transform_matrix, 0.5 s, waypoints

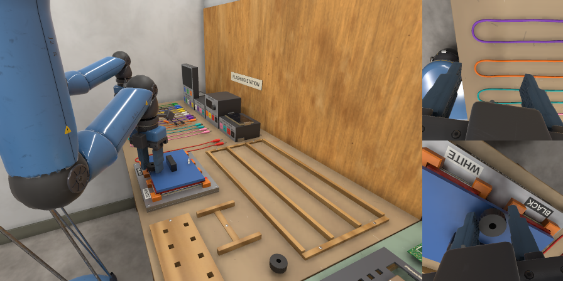R 333 -96 48, 0 0 -100, -21 98 0, 39. L 570 317 77, 0 0 -100, 76 -65 0, 76. Base. Camera -53 -600 405, 73 54 -42, 59 -81 -2
right matrix: -0.978 -0.209 -0.004 0.333 -0.209 0.978 -0.001 -0.096 0.004 0.000 -1.000 0.048; gripper: 0.039
left matrix: 0.651 0.759 0.004 0.570 0.759 -0.651 0.002 0.317 0.004 0.001 -1.000 0.077; gripper: 0.076
base: 0.000 0.000 0.000

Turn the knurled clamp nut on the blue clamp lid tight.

right matrix: -0.982 -0.187 -0.001 0.333 -0.187 0.982 0.002 -0.096 0.001 0.002 -1.000 0.048; gripper: 0.019
left matrix: 0.659 0.752 0.001 0.569 0.752 -0.659 0.002 0.317 0.002 0.000 -1.000 0.076
